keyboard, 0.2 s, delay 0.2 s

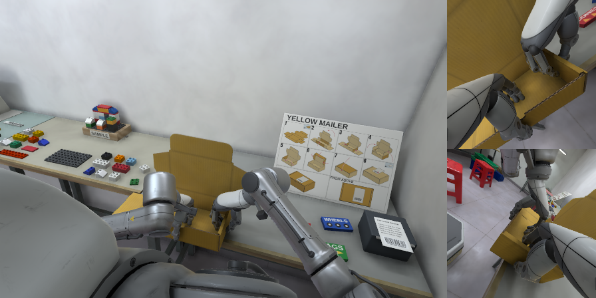R 35 609 563, -5 100 2, -96 -5 28, 4, tips 17 37 132, 27 57 134, 6 58 133, -12 62 129. L -90 615 560, -3 100 -9, -28 -10 -96, 59, tips 12 -13 134, 24 -86 136, 7 -90 135, -11 -89 131. Base. Camera 1437, 3 50 86, 100 -6 0

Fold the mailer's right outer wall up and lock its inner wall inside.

R> x4 thumb 0 2 -1 index 0 -2 0 ring 0 -1 0 L> x15 index 0 -1 0
